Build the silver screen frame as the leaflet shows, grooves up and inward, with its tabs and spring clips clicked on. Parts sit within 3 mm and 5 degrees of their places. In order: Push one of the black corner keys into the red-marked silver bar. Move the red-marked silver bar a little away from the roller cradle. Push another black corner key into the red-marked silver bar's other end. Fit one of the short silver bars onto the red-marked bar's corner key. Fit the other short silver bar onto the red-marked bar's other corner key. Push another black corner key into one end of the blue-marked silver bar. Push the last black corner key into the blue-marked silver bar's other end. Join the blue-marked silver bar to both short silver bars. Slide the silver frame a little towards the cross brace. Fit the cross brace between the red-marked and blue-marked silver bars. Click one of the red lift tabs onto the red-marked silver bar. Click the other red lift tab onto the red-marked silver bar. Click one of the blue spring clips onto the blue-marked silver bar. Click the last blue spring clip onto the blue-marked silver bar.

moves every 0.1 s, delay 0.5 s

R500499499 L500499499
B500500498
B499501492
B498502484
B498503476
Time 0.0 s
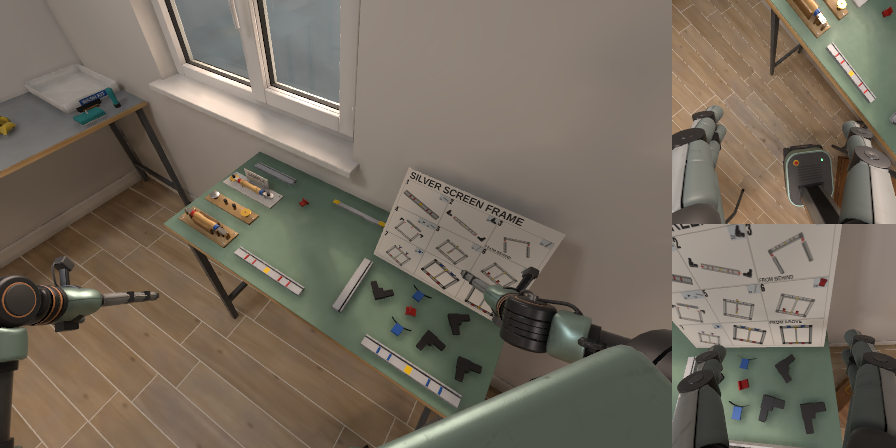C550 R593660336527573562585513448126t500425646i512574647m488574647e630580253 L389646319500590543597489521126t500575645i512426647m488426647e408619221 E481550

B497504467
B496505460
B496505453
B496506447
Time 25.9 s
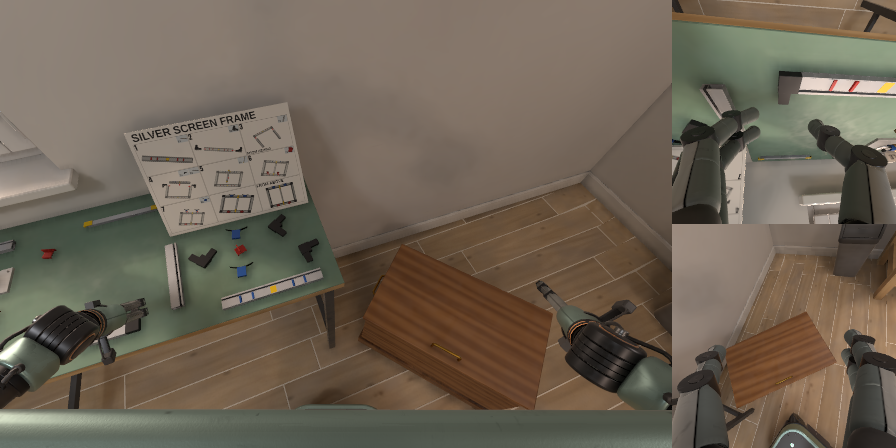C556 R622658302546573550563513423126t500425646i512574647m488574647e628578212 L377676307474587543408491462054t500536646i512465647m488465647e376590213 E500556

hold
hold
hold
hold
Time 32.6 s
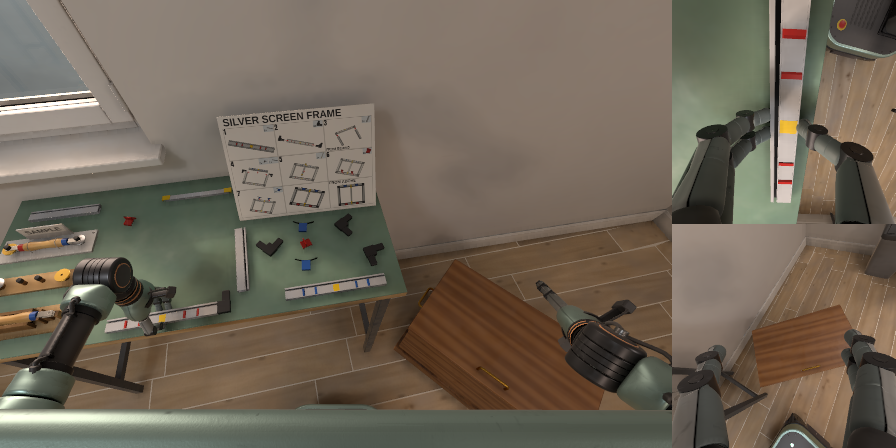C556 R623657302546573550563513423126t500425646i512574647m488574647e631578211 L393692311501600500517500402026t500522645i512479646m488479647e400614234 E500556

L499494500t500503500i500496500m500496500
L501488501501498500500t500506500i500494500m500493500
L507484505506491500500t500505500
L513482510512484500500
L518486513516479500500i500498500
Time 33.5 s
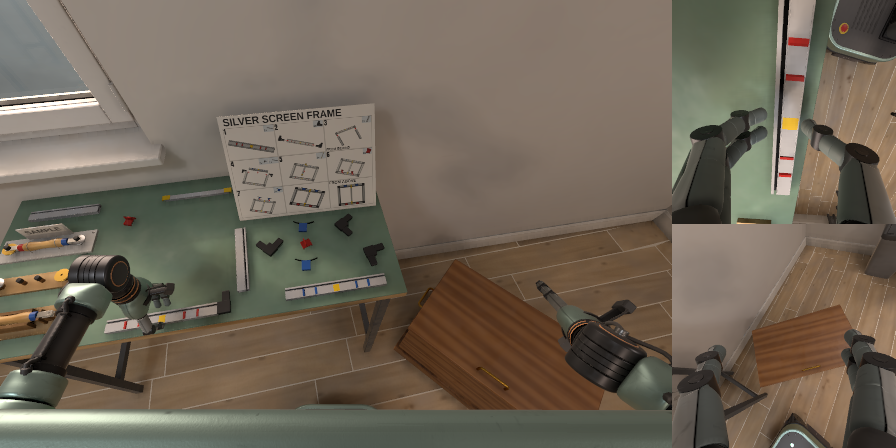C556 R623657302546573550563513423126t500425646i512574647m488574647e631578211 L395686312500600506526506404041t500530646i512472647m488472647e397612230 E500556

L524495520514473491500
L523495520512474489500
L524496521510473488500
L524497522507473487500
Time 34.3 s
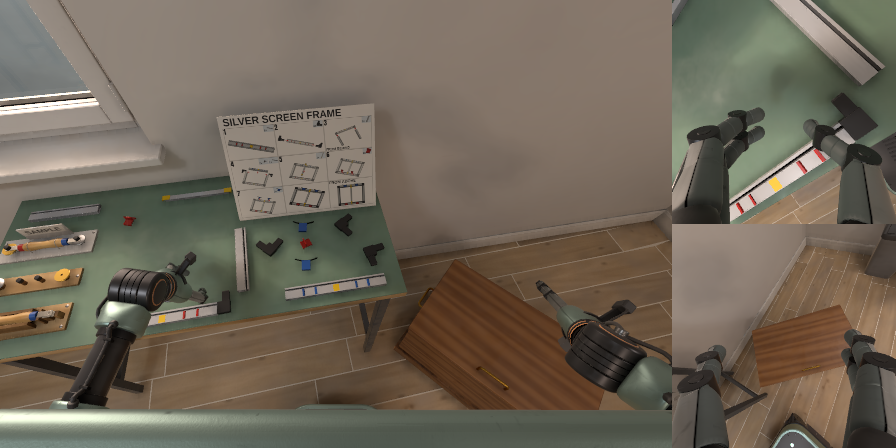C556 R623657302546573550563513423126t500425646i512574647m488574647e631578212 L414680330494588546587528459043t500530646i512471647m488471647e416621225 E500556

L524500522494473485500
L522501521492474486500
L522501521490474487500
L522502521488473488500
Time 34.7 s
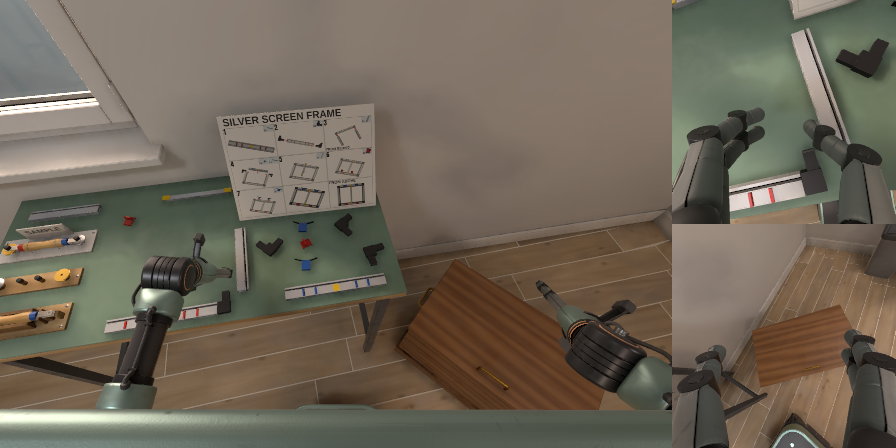C556 R623657302546573550563513423126t500425646i512574647m488574647e631578211 L425679340493587548600509498043t500530646i512471647m488471647e430625234 E500556

L521502521486474490500
L519502520485476491500
L517503518485478493500
L513504513487482495500
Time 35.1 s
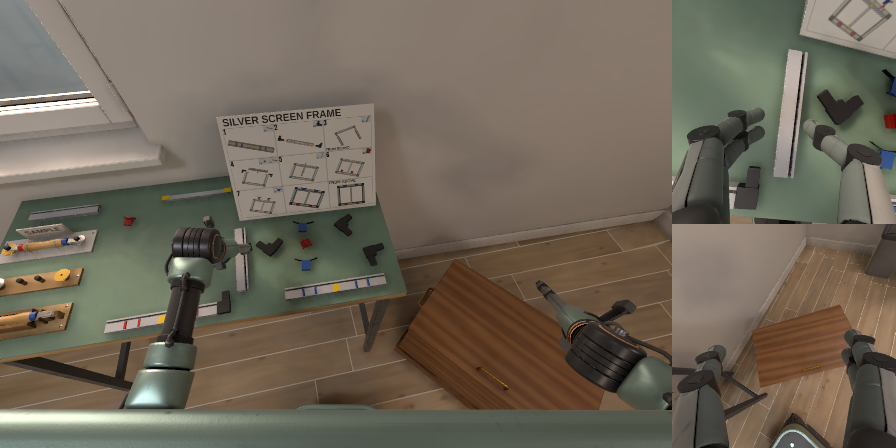C556 R623658302546573550563513423126t500425646i512574647m488574647e631578211 L434680348494592539594492533043t500530646i512471647m488471647e437625246 E500556

L510504509490487496500
L504504504495493497500
L500503501499497499500
L499502498
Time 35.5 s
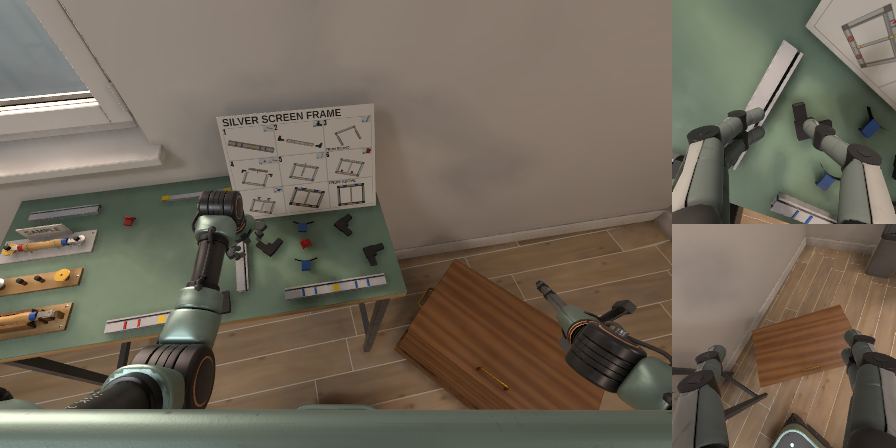C556 R623658302546573550563513423126t500425646i512574647m488574647e631578211 L444681358499599515569490571043t500530646i512471647m488471647e444617272 E500556

L499501499
hold
hold
hold
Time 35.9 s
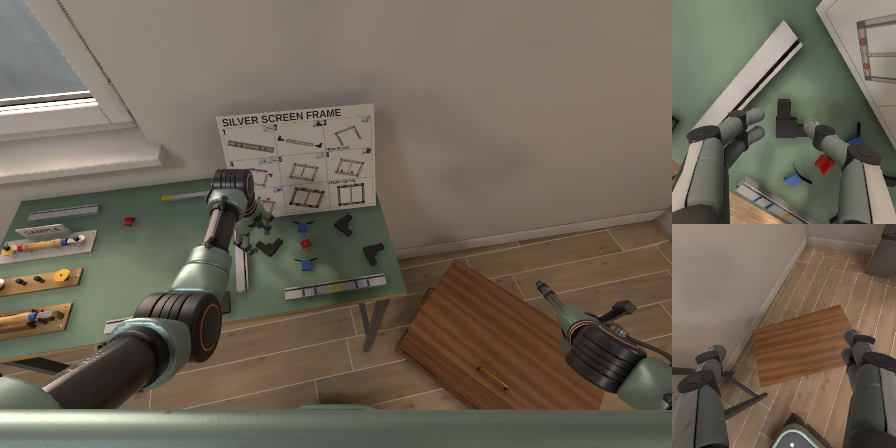C556 R623658302546573550563513423126t500425646i512574647m488574647e631578211 L448684361502600503556496583043t500530646i512471647m488471647e445611281 E500556

hold
hold
hold
hold
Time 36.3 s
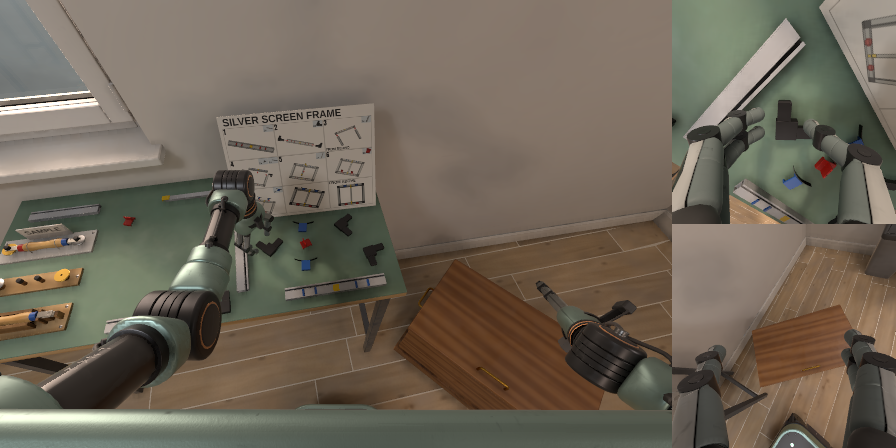C556 R623658302546573550563513423126t500425646i512574647m488574647e631578211 L448684362502600503556496583043t500530646i512471647m488471647e445611281 E500556

hold
L498499499
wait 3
L499503499t500495500i500505500m500506500
L499508499500501500500
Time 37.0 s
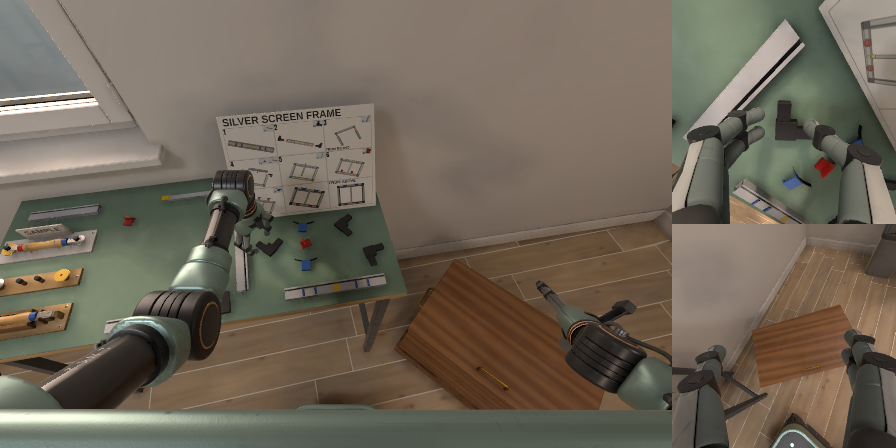C556 R623658302546573550563513423126t500425646i512574647m488574647e631578211 L448684362502600503556496583043t500530646i512471647m488471647e445611281 E500556

L498511500t500495500i500505500m500506500
L498512500t500495500i500505500m500506500
L499512499t500495500i500505500m500506500
L500509499t500495500i500505500m500506500
L500504499t500495500i500505500m500506500
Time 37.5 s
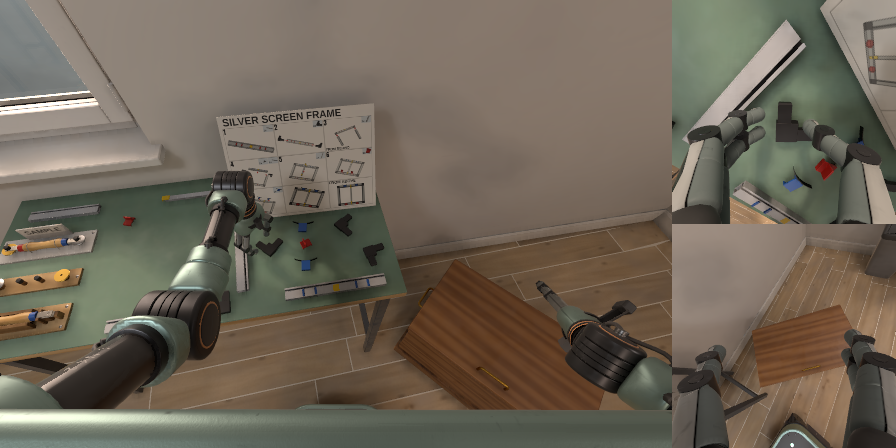C556 R623658302546573550563513423126t500425646i512574647m488574647e631578211 L448686362502600503556496582036t500527646i512474647m488474647e445611282 E500556

Lt500495500i500505500m500506500
L499501498t500495500i500505500m500506500
Lt500495500i500505500m500506500
Lt500499500i500501500m500501500
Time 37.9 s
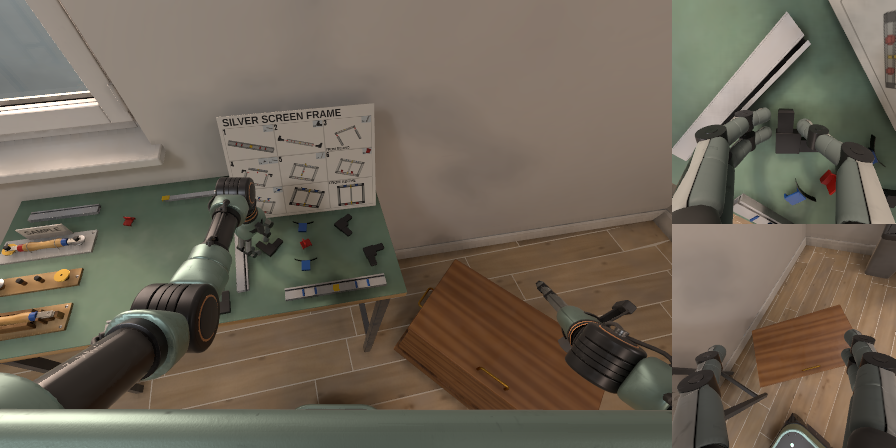C556 R623658302546573550563513423126t500425646i512574647m488574647e631578211 L447691362502600503557496582025t500522645i512479647m488481647e445609284 E500556

Lt500496498i500503498m500503498
Lt500492497i500505498m500505498
Lt500490496i500507497m500507497
hold
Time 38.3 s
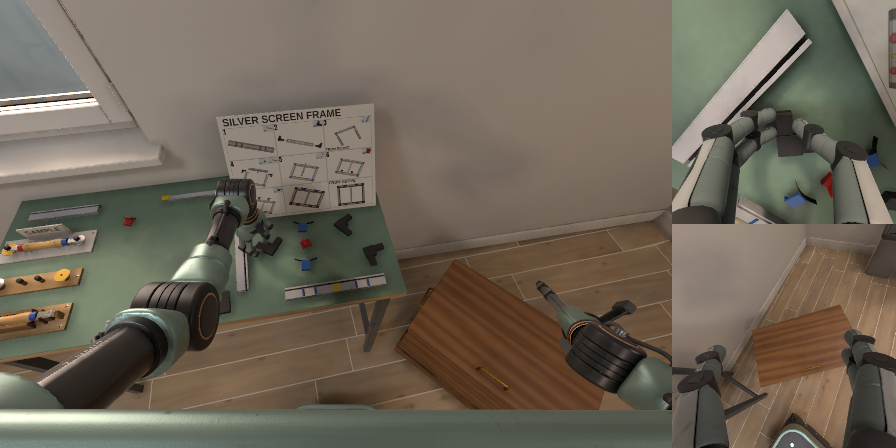C556 R623658302546573550563513423126t500425646i512574647m488574647e631578211 L447691362502600503557496582017t500518646i512483647m488485647e444609284 E500556

hold
L499493499
L497487498501501500500
L487486493505503502500t500494498i500505499m500505499
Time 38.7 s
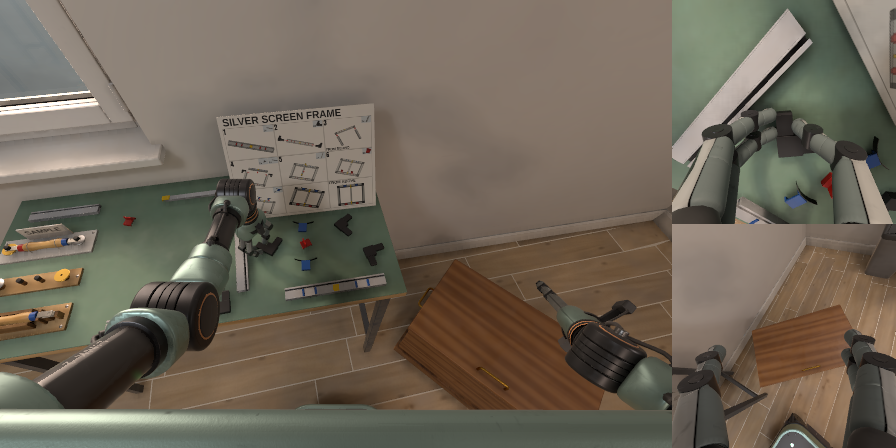C556 R623658302546573550563513423126t500425646i512574647m488574647e631578211 L447692362502600503557496582015t500517645i512484646m488486646e444609284 E500556

L477488486510505504500
L471489481513507506500
L462490477516509508500
L454491474517511509500t500493497i500506498m500506498
L451492473516511509500t500492497i500507498
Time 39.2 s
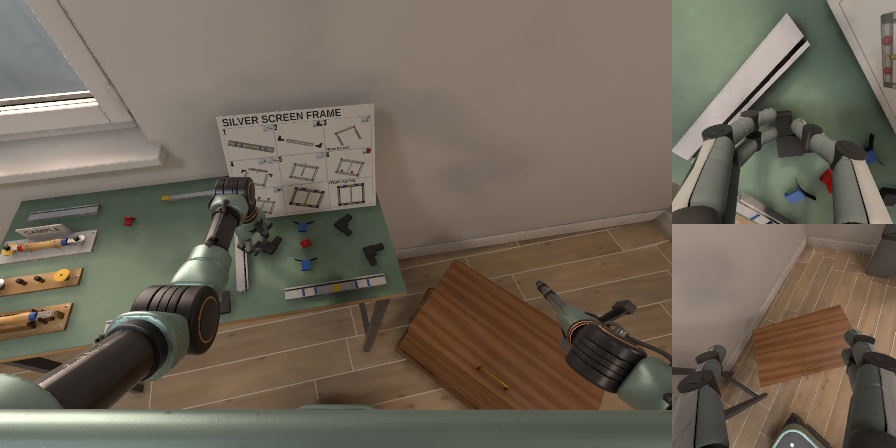C556 R623658302546573550563513423126t500425646i512574647m488574647e631578211 L447689361502600504557496582015t500516645i512484646m488486646e444610282 E500556

L451494474514511509500t500493497i500506498
L451495473510511509500t500494498m500505498
L451495473507511509500i500505498
L451496474505511508500
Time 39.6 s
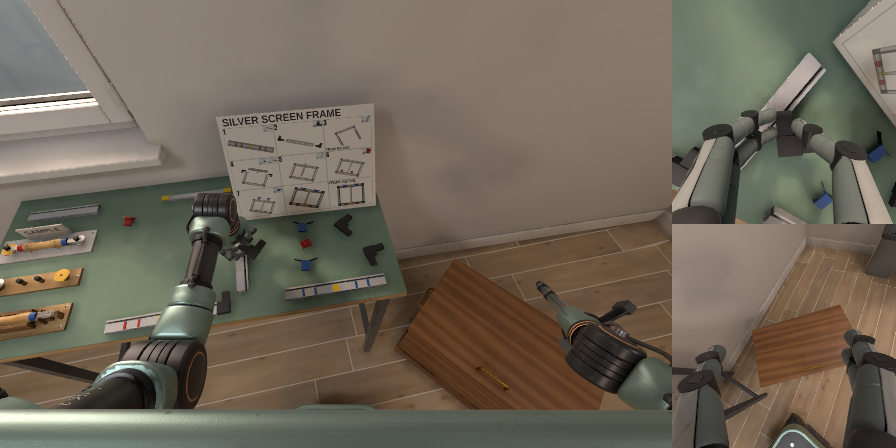C556 R623658302546573550563513423126t500425646i512574647m488574647e631578211 L435684355494597522566487574015t500517645i512484647m488486647e439621262 E500556

L450497473502511507500
L451498474498510506500
L450499474496510506500
L449500474493511505500
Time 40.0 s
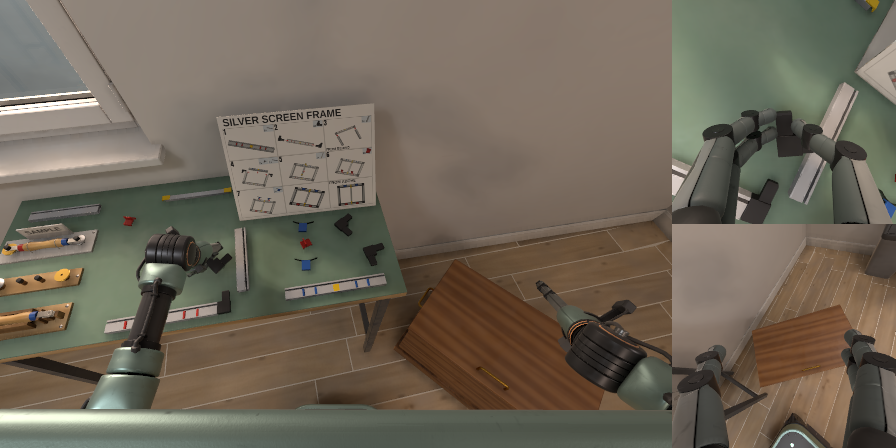C556 R623657302546573550563513423126t500425646i512574647m488574647e631578211 L411681342487589544581484557015t500517645i512484647m488486647e417622235 E500556

L450501475490511503500
L450502475487511502500
L450502475485511501500
L450503475482511499500
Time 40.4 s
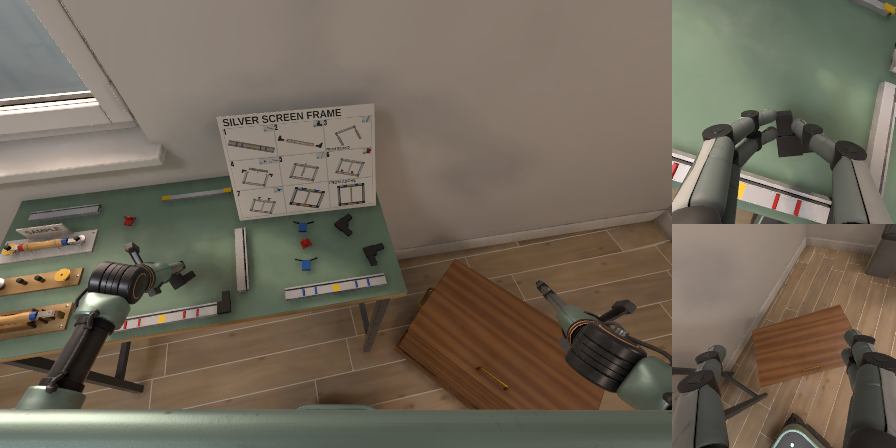C556 R623657302546573550563513423126t500425646i512574647m488574647e631578212 L390680331485587547590493542015t500517645i512484646m488486647e395610225 E500556

L450504477480511497500
L457509480481510496500
L468514484484508497500t500492497i500506498m500506498
L483516490490505498500t500491497
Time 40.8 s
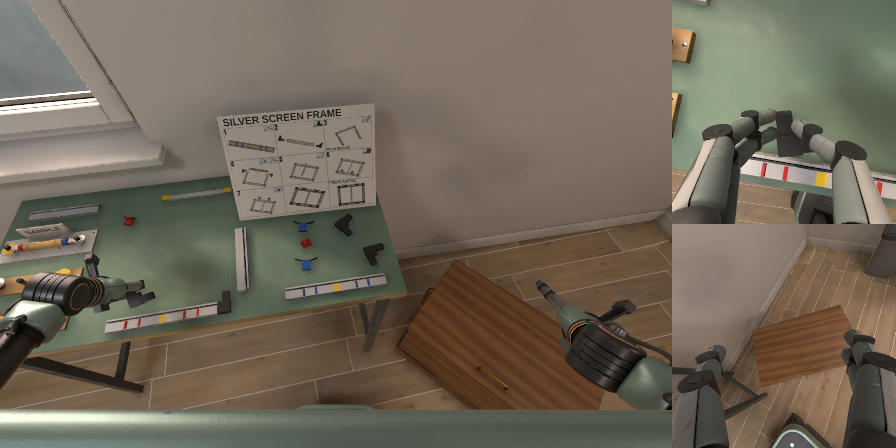C556 R623657302546573550563513423126t500425646i512574647m488574647e631578212 L371681322488592537596501529015t500517645i512484646m488486647e383599225 E500556

L495514496
L501510498t500493497
L501506498t500494498i500505499m500505499
L500502499
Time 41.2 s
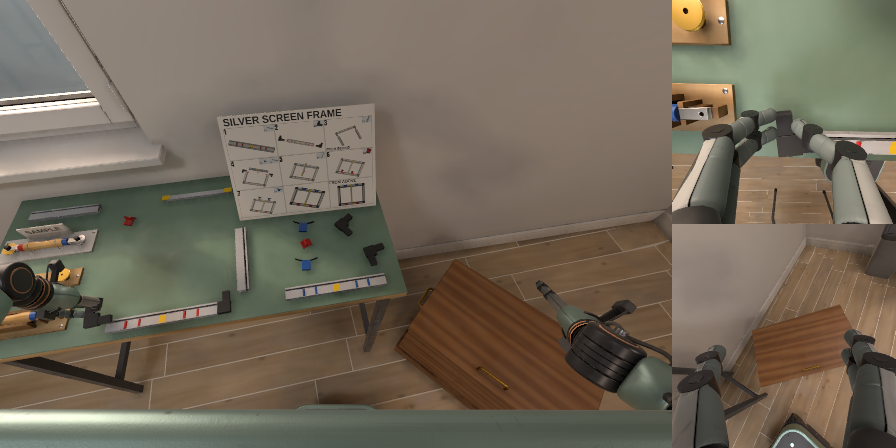C556 R623657302546573550563513423126t500425646i512574647m488574647e631578212 L350684311495599513599503513015t500517645i512484646m488486647e380595235 E500556

L500501500
Lm500505498
hold
hold
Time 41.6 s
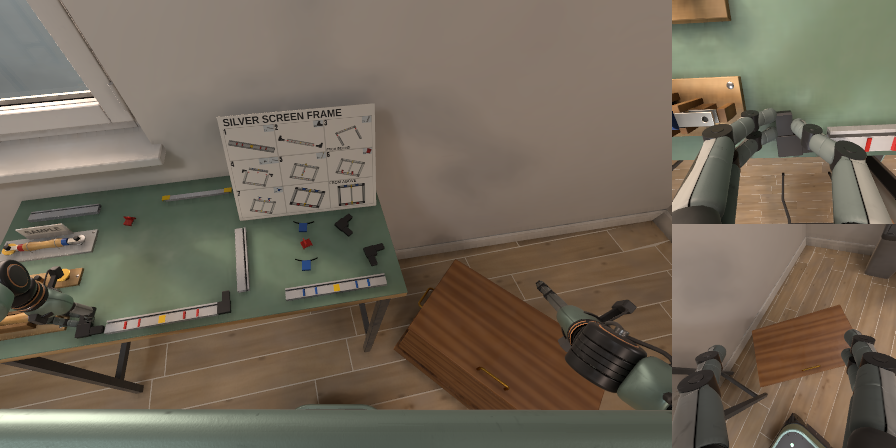C556 R623657302546573550563512423126t500425646i512574647m488574647e631578211 L346690308498600504600502508015t500517645i512484646m488486647e384599243 E500556

hold
hold
hold
hold
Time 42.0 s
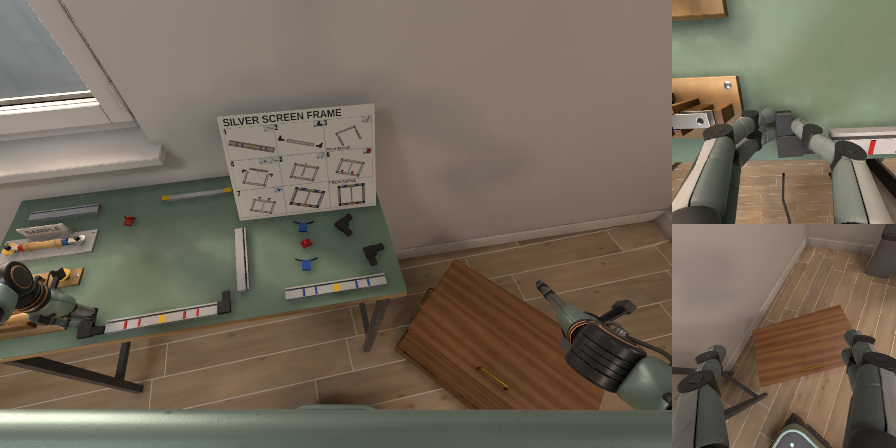C556 R623657302546573550563513423126t500425646i512574647m488574647e631578211 L346691308498600504600502508015t500517645i512484647m488486647e384600243 E500556

L501500499
hold
L501499499
hold
hold
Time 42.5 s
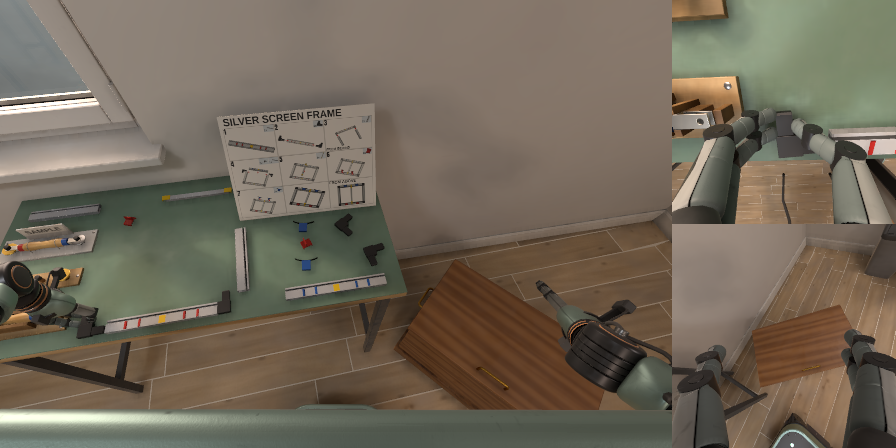C556 R623657302546573550563513423126t500425646i512574647m488574647e631578211 L346691309498600504600502508015t500517646i512484647m488486647e384600243 E500556

L501500499500501500500
L502501500
L505501500501501500500
L507501500501501501500
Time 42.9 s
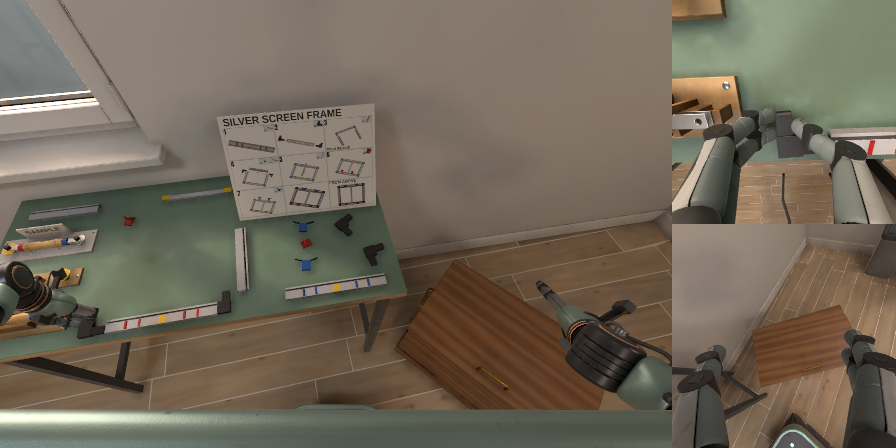C556 R623657302546573550563513423126t500425646i512574647m488574647e631578211 L346691308498600504600502508015t500517646i512484647m488486647e384600243 E500556

L508501500
L508501500t500493497i500507497m500506498
L505501500t500492497i500508497m500507498
hold
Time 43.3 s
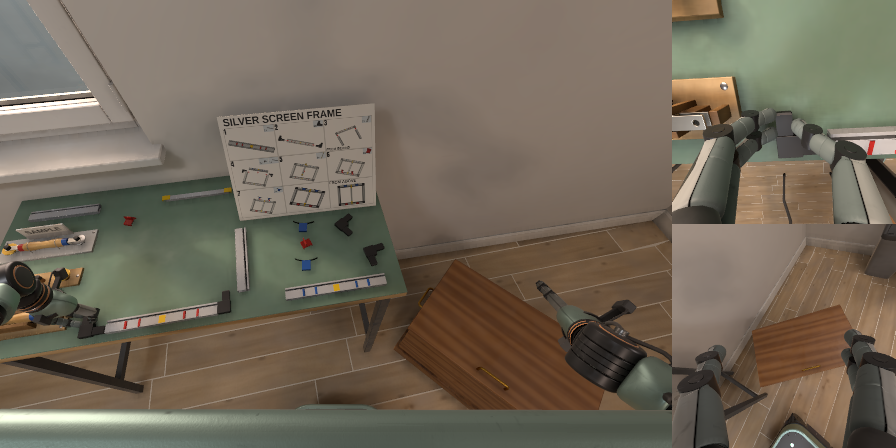C556 R623657302546573550563513423126t500425646i512574647m488574647e631578211 L347691309498600505600502507015t500517645i512484647m488486647e384600243 E500556

hold
hold
hold
hold
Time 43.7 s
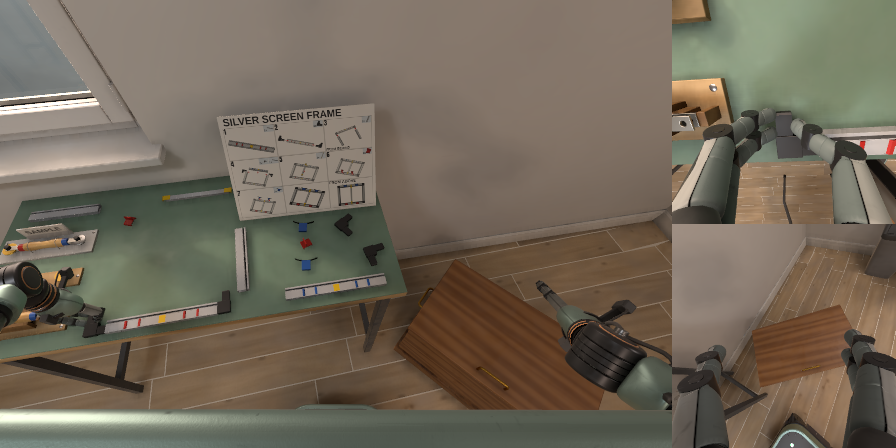C556 R623657302546573550563513423126t500425646i512574647m488574647e631578212 L350691309497600505600503506015t500516645i512484647m488486647e385601242 E500556

hold
L504501500
L508501500
L511501501
L512501501
L510501500
L507501500
hold
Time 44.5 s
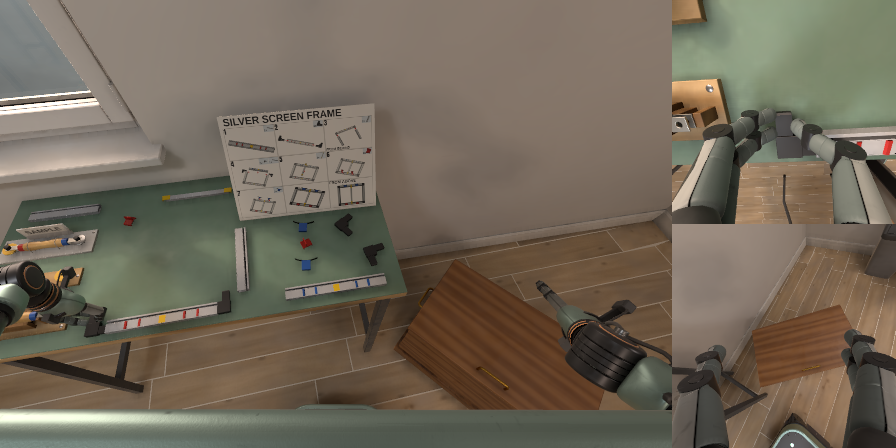C556 R623657302546573550563513423126t500425646i512574647m488574647e631578212 L351691310497600505600503506015t500516645i512484647m488486647e385601242 E500556

hold
hold
hold
hold
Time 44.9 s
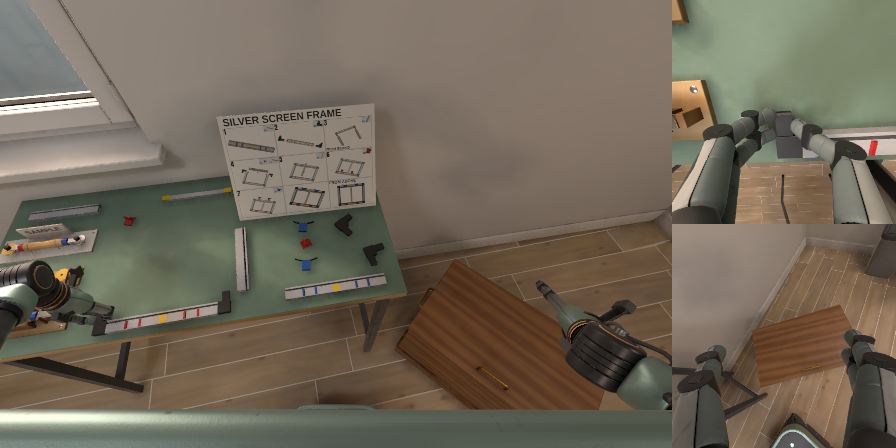C556 R623657302546573550563513423126t500425646i512574647m488574647e631578212 L355691310496600505600503506015t500516645i512484647m488486647e386602240 E500556

L501500499500500499500t500496499i500504499m500504499
Lt500499500i500501500m500501500
L500499499t500501500i500498500m500498500
L500498499t500503500i500497500m500497500
L500494499t500504500i500496500m500496500
L502488500502500501500t500508500i500493500m500491500
L513483506508500503500t500516500i500486500m500484500
L527481512515499505500t500515500i500486500m500484500
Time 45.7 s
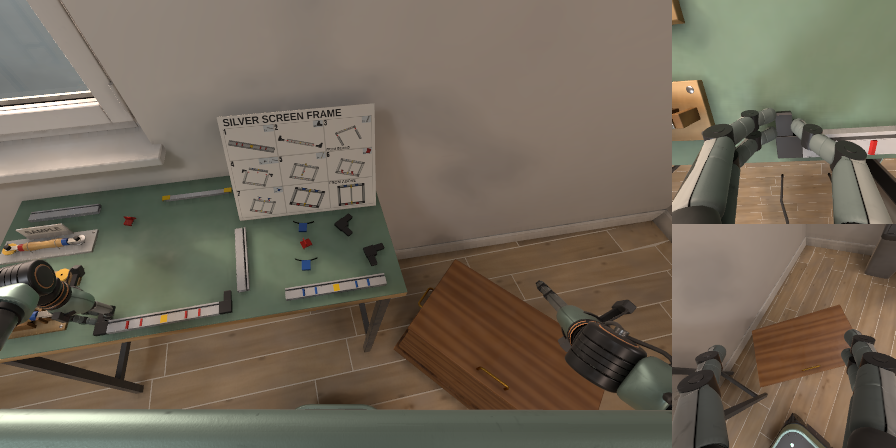C556 R623657302546573550563513423126t500425646i512574647m488574647e631578211 L355691310497600505600502506015t500517645i512483647m488486647e386602240 E500556

L539483516520498506500i500489499
L546487519522498505500i500495499
L548491521519498504500
L548492523516498503500
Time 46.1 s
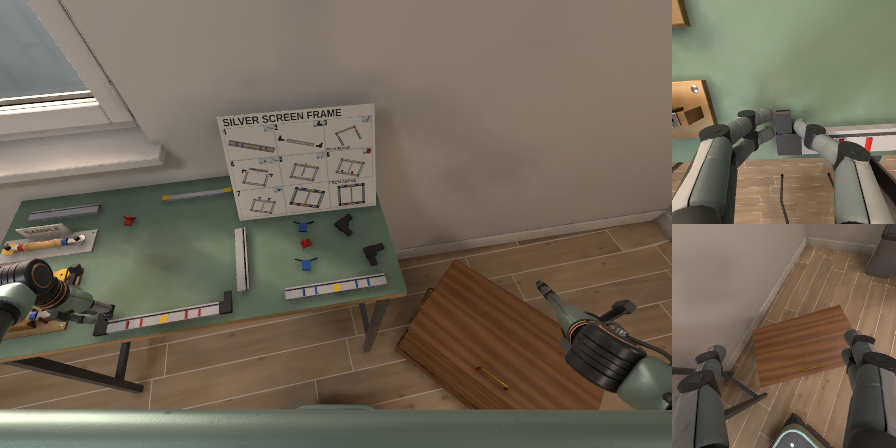C556 R623657302546573550563513423126t500425646i512574647m488574647e631578211 L356689310497600506600503506024t500521646i512479647m488481647e384601238 E500556

L546494524512498502500
L547495524508498501500
L546496523503498499500
L545497524499498498500
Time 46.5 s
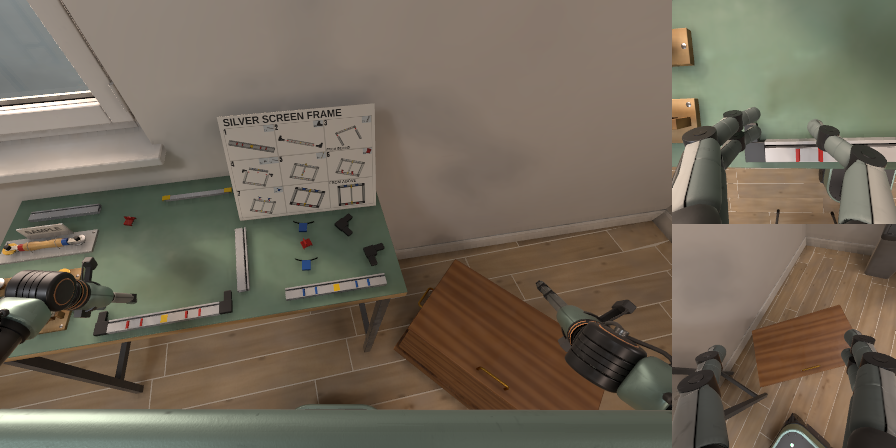C556 R623657302546573550563513423126t500425646i512574647m488574647e631578212 L370682318488594531599509510053t500535646i512466647m488466647e383599226 E500556

L545499524495498497500
L546501525491498495500
L546502526486498493500
L545502526483498493500
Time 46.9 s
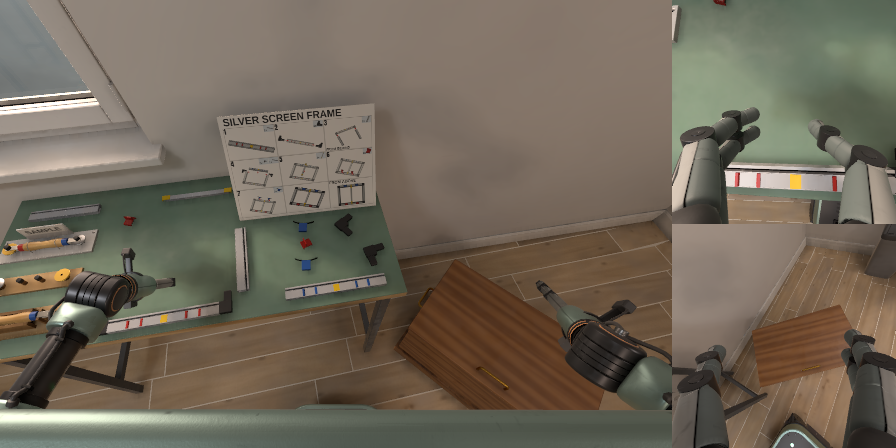C556 R623657302546573550563513423126t500425646i512574647m488574647e631578212 L393679330484586548598510515054t500536646i512465646m488465647e402615225 E500556

L544503525480498492500
L541505523478498491500
L531504518481498493500
L519504511487499495500
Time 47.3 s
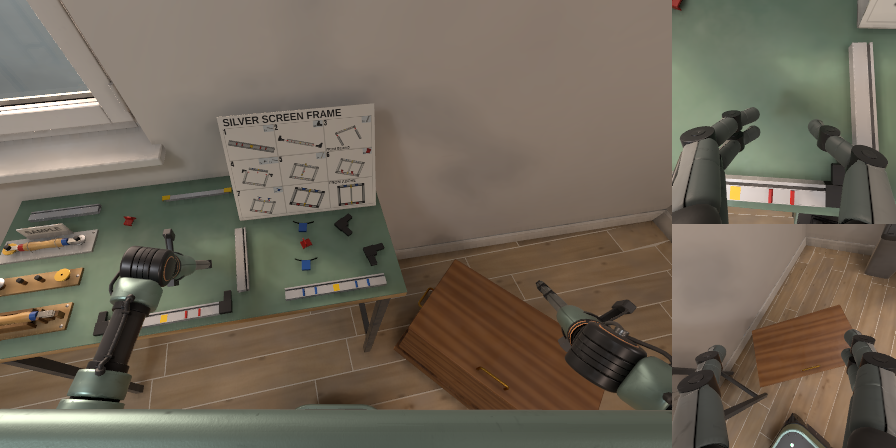C556 R623657302546573550563513423126t500425646i512574647m488574647e631578212 L413680341487591539598506518054t500536646i512465646m488465647e423623242 E500556

L509504504493500497500
L502504500
hold
L499501499
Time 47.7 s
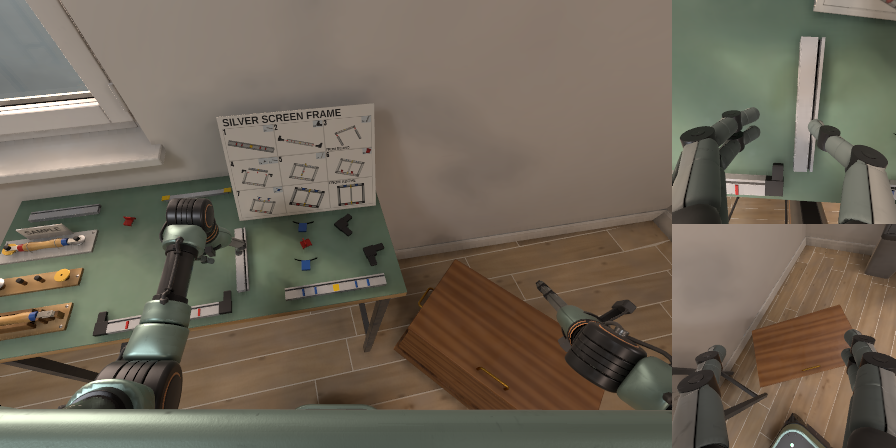C556 R623658302546573550563513423126t500425646i512574647m488574647e631578211 L429682350497599513598500520054t500536646i512465646m488465647e434620263 E500556

hold
hold
hold
hold
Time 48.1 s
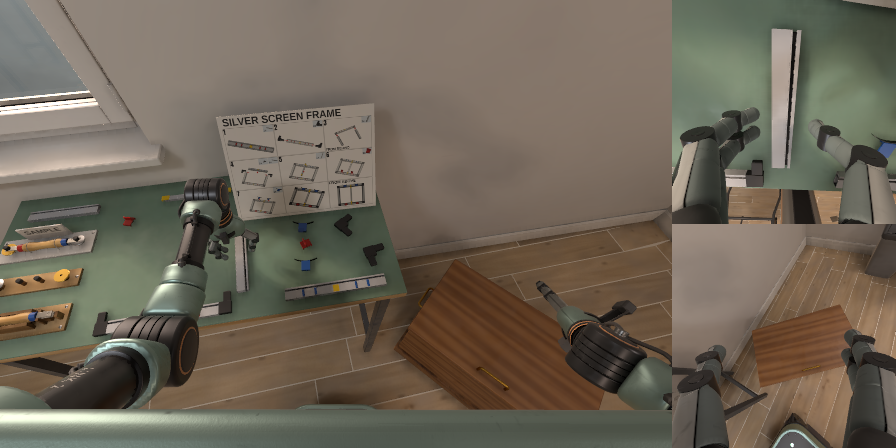C556 R623658302546573550563513423126t500425646i512574647m488574647e631578211 L435684353501600500598499520054t500536646i512465646m488465647e437616273 E500556

hold
hold
hold
hold
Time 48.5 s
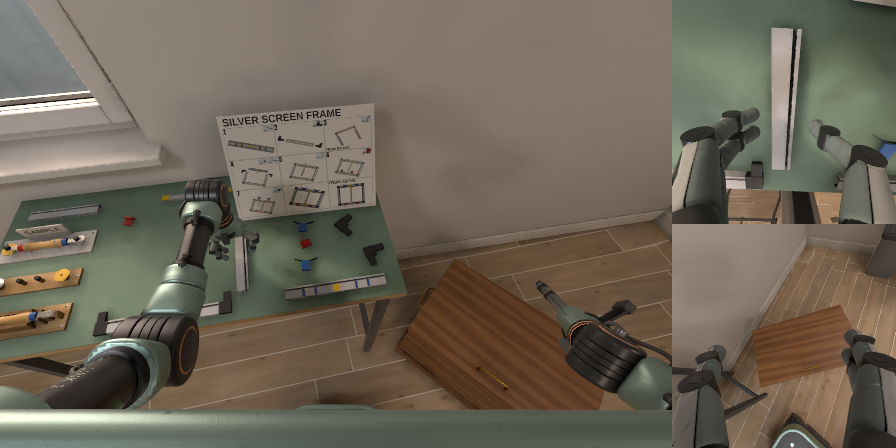C556 R623658302546573550563513423126t500425646i512574647m488574647e631578211 L435684353501600500598499520054t500536646i512465646m488465647e437616273 E500556

hold
L499499499
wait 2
L499504498500499500500t500496500i500504500m500505500
L499509498t500495500i500505500
L499512498t500495500m500506499
L499513499500500499500t500495500i500505500m500506499
L499512499t500495500i500505500m500506500
L499509499t500495500i500505500
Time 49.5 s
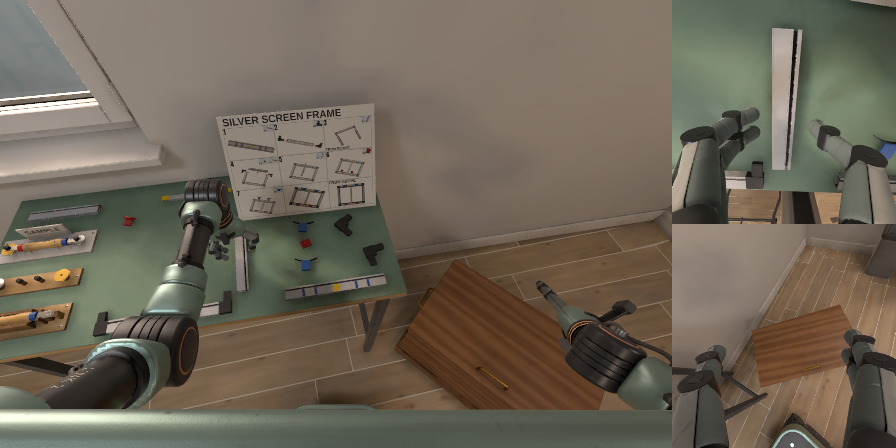C556 R623657302546573550563513423126t500425646i512574647m488574647e631578211 L435684353501600500598499520054t500536646i512465646m488465647e437616273 E500556

Lt500495500i500505500m500505500
L500501499t500495500i500505500m500505500
Lt500495500i500505500m500505500
Lt500495500i500505500m500505500
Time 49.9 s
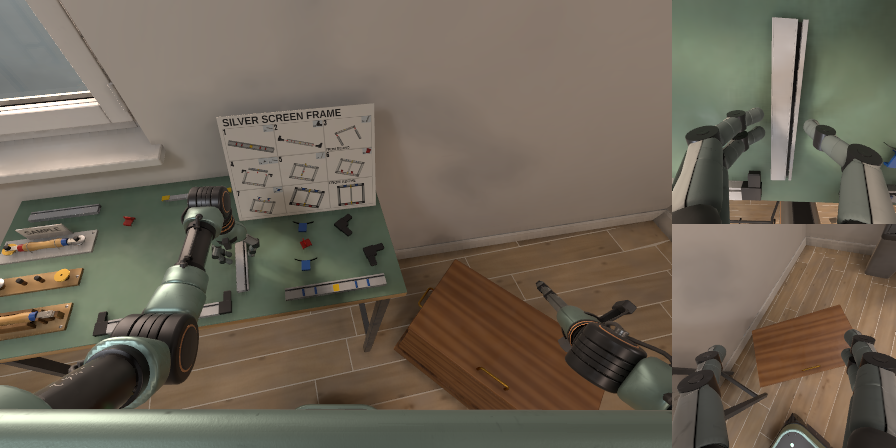C556 R623658302546573550563513423126t500425646i512574647m488574647e631578211 L435690352502600500598498521040t500529646i512472647m488473646e437615275 E500556

Lt500499500i500505500m500501500
Lt500496498i500502499m500503499
L500501499t500490497i500506498m500507498
Lt500484494i500510496m500511496
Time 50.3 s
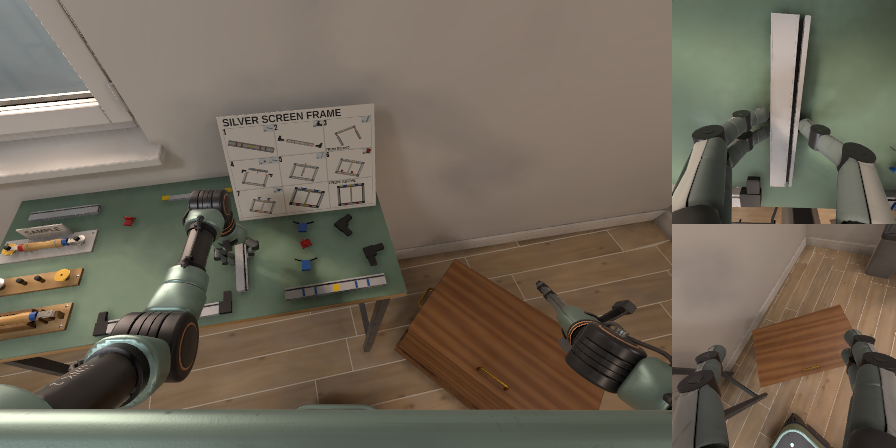C556 R623658302546573550563513423126t500425646i512574647m488574647e631578211 L435692353502600500598498521031t500524646i512476646m488477647e437615275 E500556

Li500511497m500512497
Lt500485495i500512497
L500499499m500512497
L500494499
L498488497m500512496
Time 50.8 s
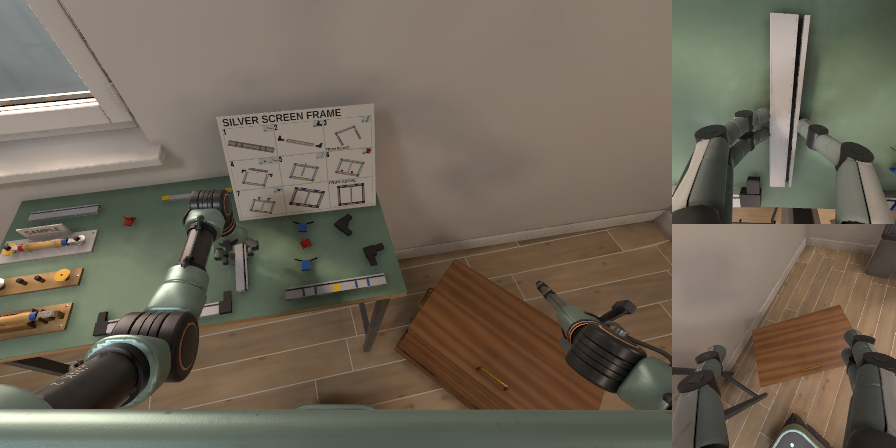C556 R623658302546573550563513423126t500425646i512574647m488574647e631578211 L435692353502600500598498521027t500522645i512478646m488478646e437615275 E500556

L490481488
L483476476
L477477467
L474481463500500501500
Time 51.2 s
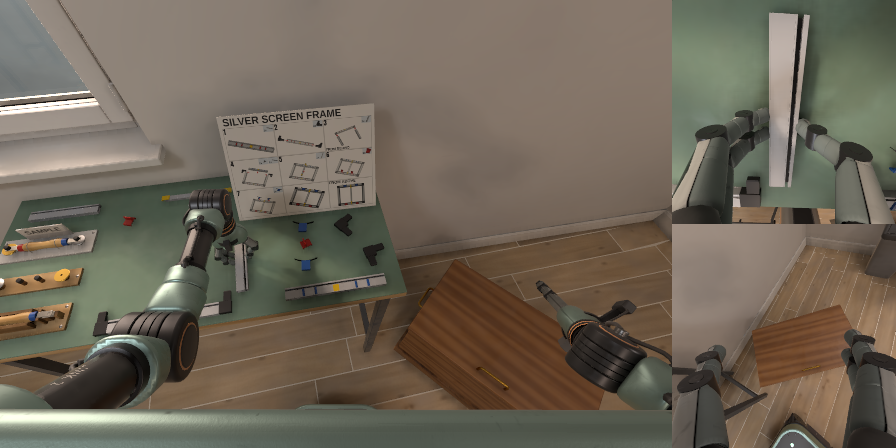C556 R623658302546573550563513423126t500425646i512574647m488574647e631578211 L435691352502600500598498521026t500521645i512478646m488478647e437615275 E500556

L472485461
L471488461
L471491461
L472494461
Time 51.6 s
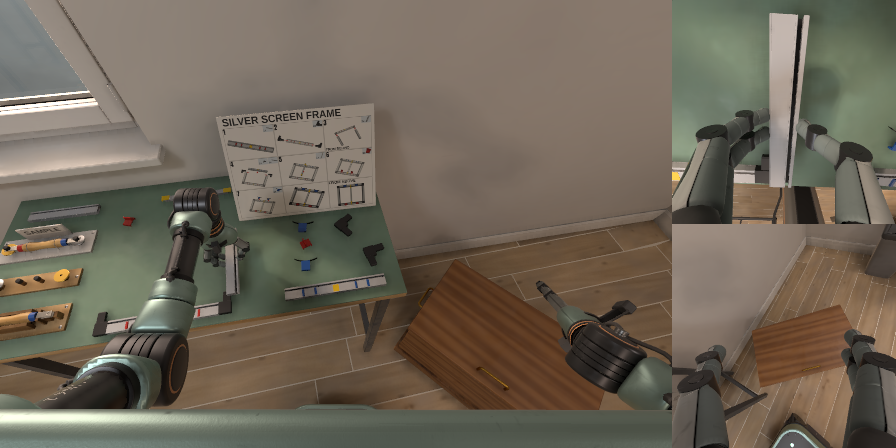C556 R623658302546573550563513423126t500425646i512574647m488574647e631578211 L430683346502600501598498521026t500521645i512478646m488479646e434618268 E500556

L472498461
L475500465
L483500476499500501500
L492500488
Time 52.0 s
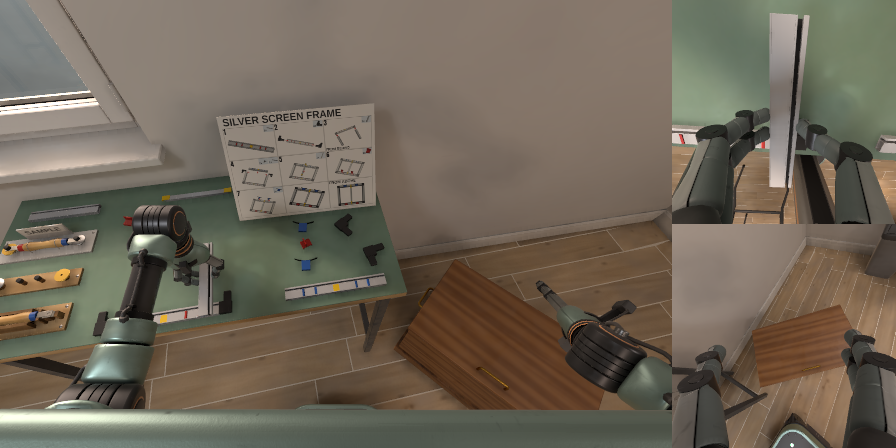C556 R623657302546573550563513423126t500425646i512574647m488574647e631578211 L417677327501600501598499521026t500521645i512479646m488479646e418621247 E500556

hold
hold
hold
L499499499
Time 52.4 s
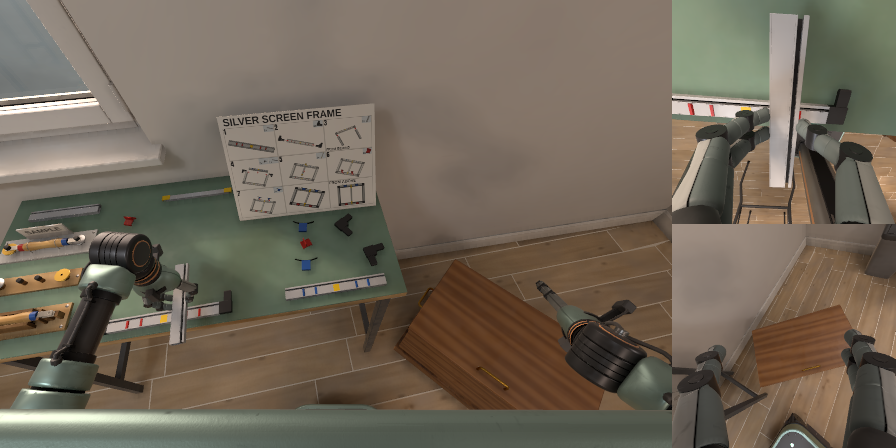C556 R623657302546573550563513423126t500425646i512574647m488574647e631578212 L408676314501600500598499521026t500521645i512479646m488479646e405617236 E500556

hold
B505505500
B513512500
B522520500
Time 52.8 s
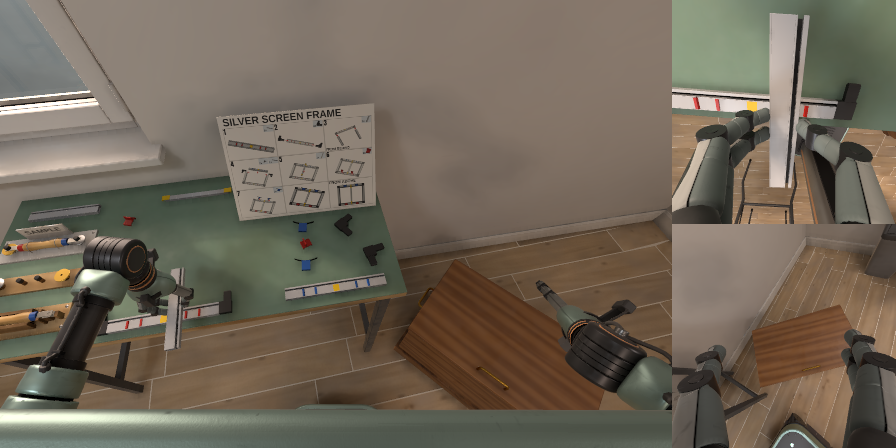C556 R623657302546573550563513423126t500425646i512574647m488574647e631578211 L407677312500600500598500521026t500521645i512479646m488479646e403615233 E500556

B531527500
B538533499
B544539499
B547542499
